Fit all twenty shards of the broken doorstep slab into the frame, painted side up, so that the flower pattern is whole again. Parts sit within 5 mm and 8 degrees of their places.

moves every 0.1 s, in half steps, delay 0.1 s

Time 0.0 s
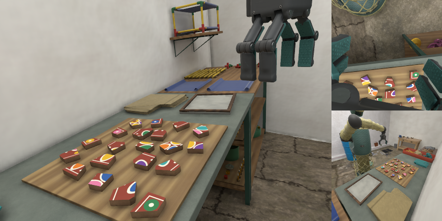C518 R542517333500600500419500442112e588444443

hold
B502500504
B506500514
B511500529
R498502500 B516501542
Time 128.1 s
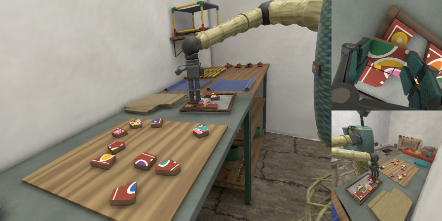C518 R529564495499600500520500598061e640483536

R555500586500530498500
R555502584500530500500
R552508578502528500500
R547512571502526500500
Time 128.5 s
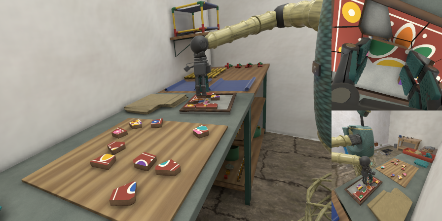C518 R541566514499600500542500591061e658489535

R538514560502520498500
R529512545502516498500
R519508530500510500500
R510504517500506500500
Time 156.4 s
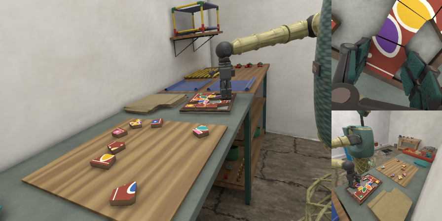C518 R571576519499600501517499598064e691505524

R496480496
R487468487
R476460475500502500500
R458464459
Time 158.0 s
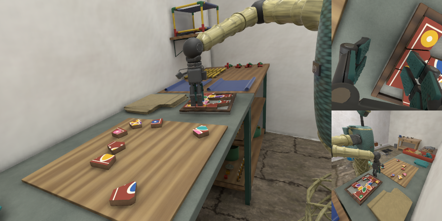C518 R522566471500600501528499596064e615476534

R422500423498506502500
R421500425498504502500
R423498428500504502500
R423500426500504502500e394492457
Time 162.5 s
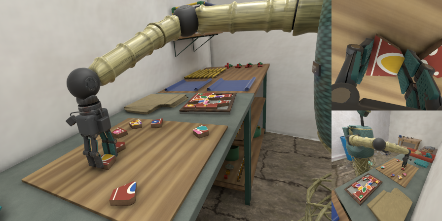C518 R438576389500600500546500589053e521482468

hold
hold
R500490500
R502478502500498500500
R509460507500496500500
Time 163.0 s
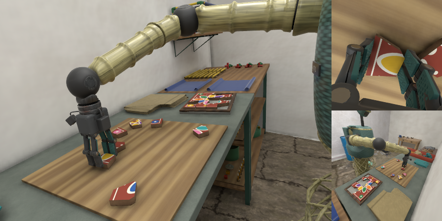C518 R438574390500600500545500589053e521481469

R518450516500494500500
R533458530500488500500
R550472545500482500500
R564486559500476498500
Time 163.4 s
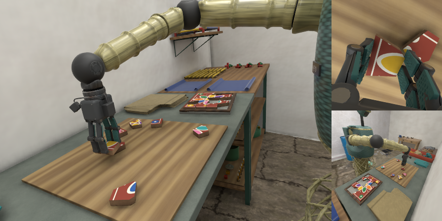C518 R443566394499600500539500592053e525476474

R575496568500474498500
R579500571500472498500e564500581
R579498571500470498500e568502580
R581500573500470498500
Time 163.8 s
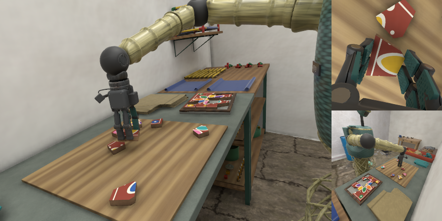C518 R460565409499600500519500598053e538473490

R581500573500470498500
R581500571500472498500
R579500571500472498500
R579498571500470498500
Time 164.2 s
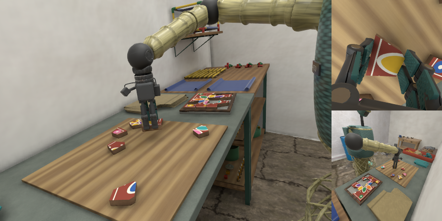C518 R477565425499600500497500600053e555472507

R581498573500470498500e590508560
R581500573500470498500
R581500573500470498500
R579500571502472498500
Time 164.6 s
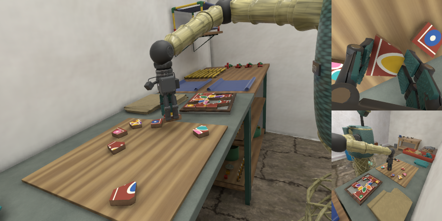C518 R497565443499600500471500596053e581473523

R581498571502472498500
R581500571500470498500e612518542
R581500573500470498500e615522536
R579500573500470498500e617520530
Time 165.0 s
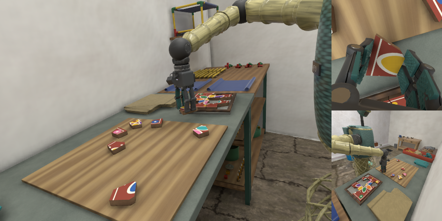C518 R513565457499600500453499588053e599475530

R579498571500472500500e620524523
R581498571502472498500
R581498571502470498500
R579500573500470498500
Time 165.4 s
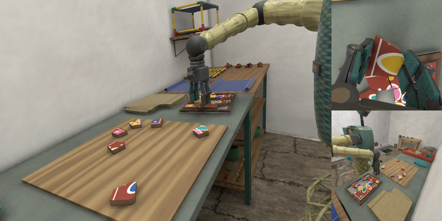C518 R533565475499600500433499574053e633482536

R579500571500472498500
R579500571502472498500
R579504571502470498500
R573510566502472498500
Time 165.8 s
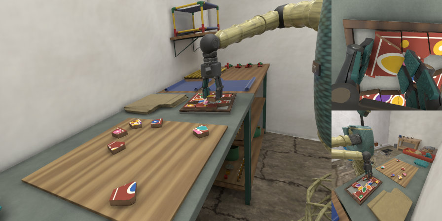C518 R548565488499600500420499559053e654488535

R566514561500476498500
R555514550500480498500
R542514539502484500500
R530510525502490500500
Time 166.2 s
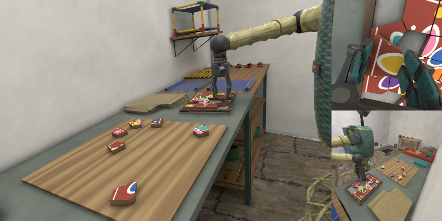C518 R563569502499600501410499543053e680499529

R519506514500494498500
R507502507
hold
hold
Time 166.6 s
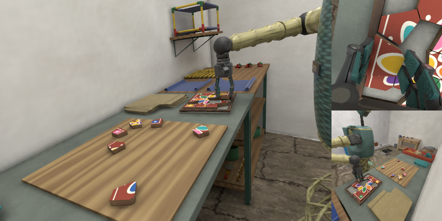C518 R565570504500600500409500541053e683500528

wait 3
R498498498
hold
R498498498
hold
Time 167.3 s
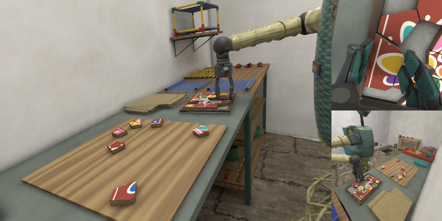C518 R565570504500600501409500541053e682500528

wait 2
R500502498
R500504500
R500506500
R500508500
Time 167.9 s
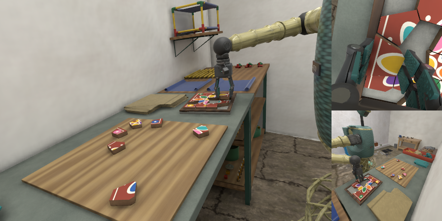C518 R565571504500600501409500541053e682500528

R500510498
R498510498
R498510498
R500510500
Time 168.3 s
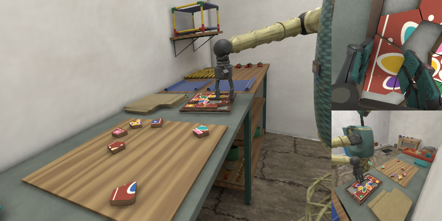C518 R565573504500600501409500541053e681500528

R500508500
R500508498
R500506498
R500504498
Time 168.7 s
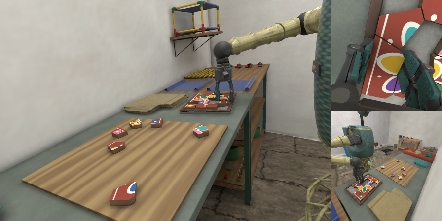C518 R565575504500600501409500541053e681500529

hold
hold
R500500500500500500510
R500500500500500500505
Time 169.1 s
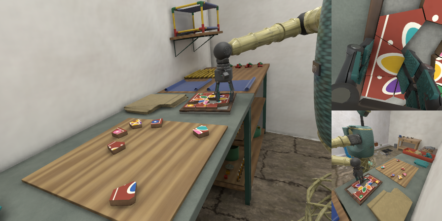C518 R565576504500600500409500541056e681500528

hold
hold
hold
hold
R498492498
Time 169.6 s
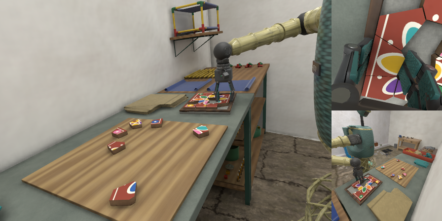C518 R565576504500600500409500541058e681500528

R496482498
R485468492
R470460483500500500515
R447466472
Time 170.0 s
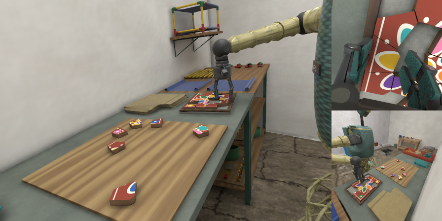C518 R563571503500600500409499541058e680499529

R427478464
R414490457500498498500e386458528
R407496452e375458523
R403500450
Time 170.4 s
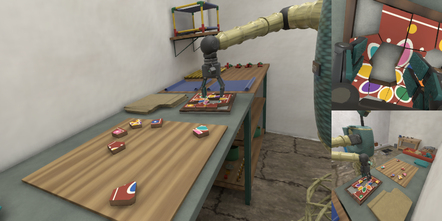C518 R544567493501600501408501540073e653488536

R403498450
R403500450500498502500
R403498452
R403498452
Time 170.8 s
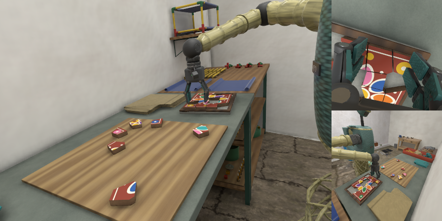C518 R525567484501600501408501539073e632482536

R405500452
R403500452e392488479
R403498452e392492473
R403498452e397492469
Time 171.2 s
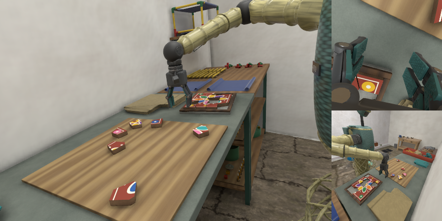C518 R503567473501600500408501539073e605477532

R402498454500498502500
R402500454
R402498454
R404498454
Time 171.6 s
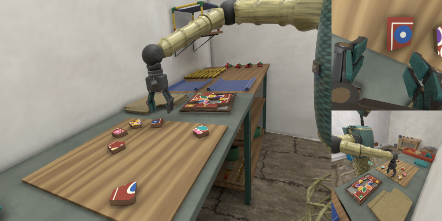C518 R479567461501600500408501538073e576475521

R405500452
R402502454
R402504456502498502500e419514445
R410508458
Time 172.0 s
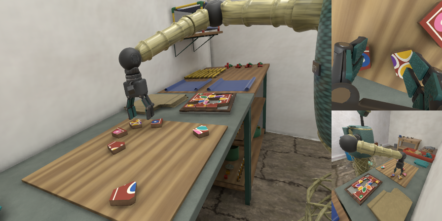C518 R460567451501600500408501538073e561475512

R418512461
R431512469
R448514476
R467510488
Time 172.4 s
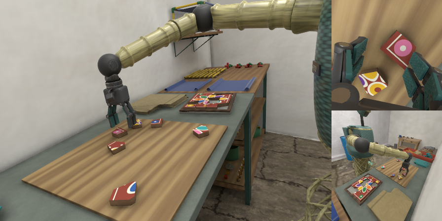C518 R443570442501600500407501538073e545479499

R481506494
R490502499500500502500
hold
hold
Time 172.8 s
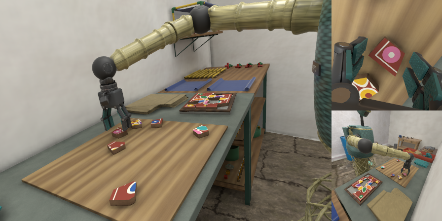C518 R439572441500600500407500538073e541481496

hold
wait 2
R502500500
hold
hold
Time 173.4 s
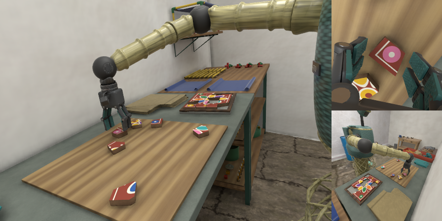C518 R440572441500600500407500538073e541481496

hold
R500502500
R500506500
R500512500
R500516500
R500514498
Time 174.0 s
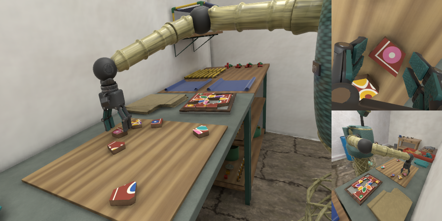C518 R440573441500600500407500538073e541482496

R500508498
hold
hold
hold
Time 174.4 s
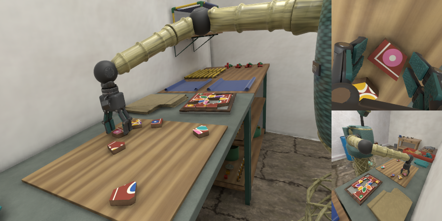C518 R440575441500600500407500538073e541483496

R500500500500500500477
hold
hold
hold
hold
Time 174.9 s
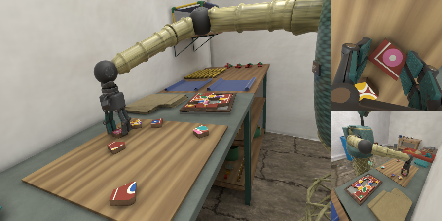C518 R440575441500600500407500538061e541483496

hold
R500490500
R502478500
R510460501500502500500
R521450506500506500500
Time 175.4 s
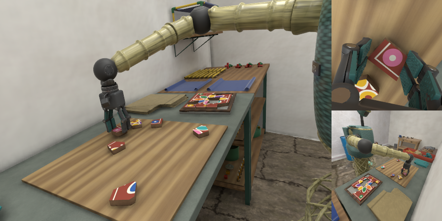C518 R440571441500600500408500538061e542480497

R543456515500512500500
R564472521500518500500
R582488527500524500500
R595494530500526498500
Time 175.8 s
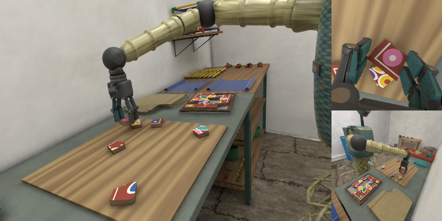C518 R451564445499600501412499548061e549475502

R601498531498528498500e577494556
R601500533498528498500e583500557
R601500533500528498500
R601500533500530500500
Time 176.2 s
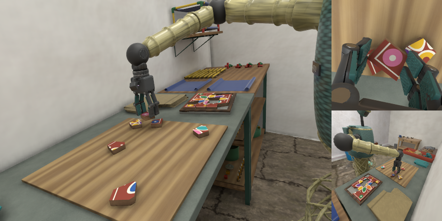C518 R476564453499600501426499567061e571472518

R601498531500530500500
R603500531500528498500
R601500533500528498500
R601500533500528498500
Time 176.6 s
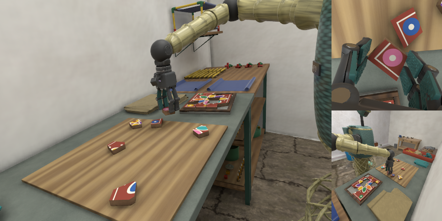C518 R495564459499600501440499580061e586471525

R601498533500528498500e605512535
R603498531500530498500e609520532
R601500533500530498500
R601500533500528498500
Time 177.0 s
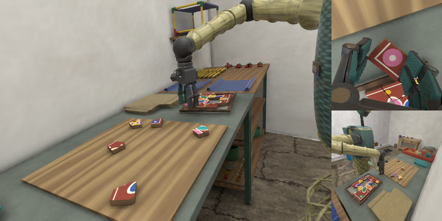C518 R520564467499600501462499592061e616475534

R601502531500528498500
R601504531500528500500
R595508530500526500500
R586512527500524498500
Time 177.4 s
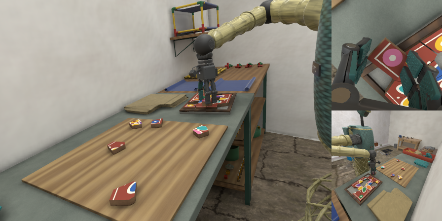C518 R540565473498600500480499598061e636480536

R568516521500520498500
R553516516500516498500
R537510512500510498500
R521506508500506498500
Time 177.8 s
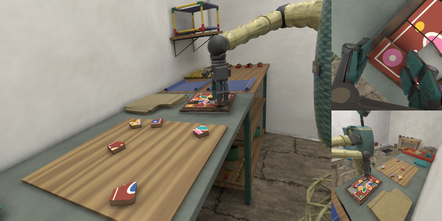C518 R554568478499600500493500600061e656488535

R510504503
hold
R500498498502500500500
hold
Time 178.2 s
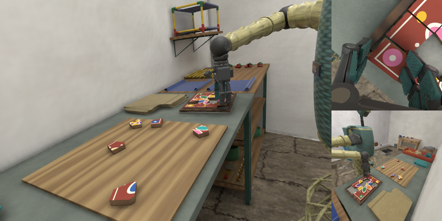C518 R556569479500600501495499600061e660490534

hold
R498500500
R498502500
R498504500
R498506500
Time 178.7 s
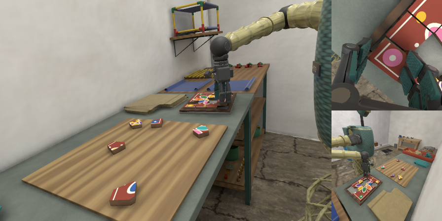C518 R556569479500600501495499600061e660490535

R500510500
R500510500
R500510498
R500510498
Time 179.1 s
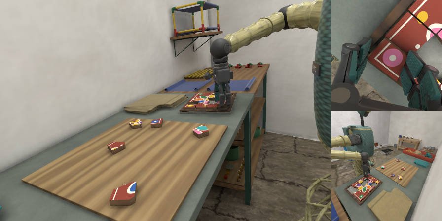C518 R556572479499600501495499600061e659490535

R500510498
R500506498
R500504500
hold
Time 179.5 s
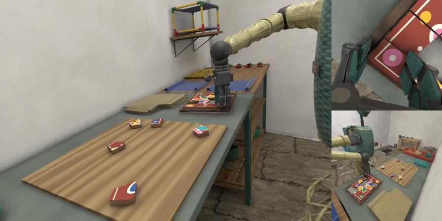C518 R556574479500600501495499600061e659490535

hold
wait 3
R498498496
hold
hold
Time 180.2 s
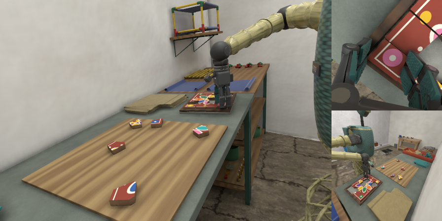C518 R556574479500600501495499600061e658490535

hold
R500500500500502500510
R500500500500502500505
R500498498500500500500
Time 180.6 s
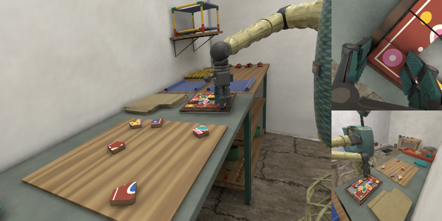C518 R556574479500600501496499600066e658490535

R500498498
hold
hold
R500494500
R496486498
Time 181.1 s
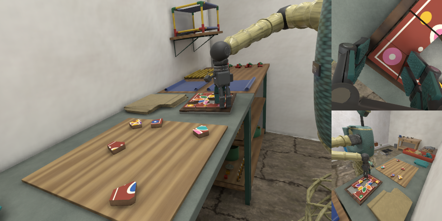C518 R556573479500600501496499600066e659490535

R485474492
R467468488500498500503
R444472482500496500500e429472507
R424482476500496500500
